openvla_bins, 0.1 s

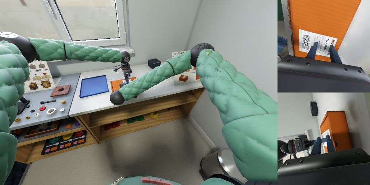R -72 -50 723, 25 -39 89, 10 92 38, 18. L -104 -104 815, 0 73 69, -31 -65 69, 39. Base. Camera 1346, 0 -73 -68

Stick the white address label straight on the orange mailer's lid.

141 121 118 116 132 124 42 128 128 128 128 128 128 92 128 128 128
